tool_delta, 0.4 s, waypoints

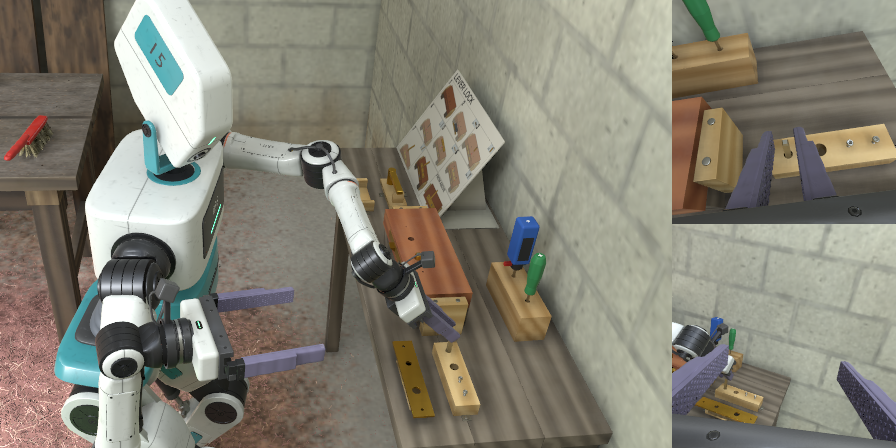R 3 763 803, 93 7 35, 36 -6 -93, 128. L 309 1033 1092, 70 71 10, 14 0 -99, 24. Base. Camera 1944, 4 58 81, 100 -7 0

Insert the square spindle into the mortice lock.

R500500500 L489501516500500500500 B500500500
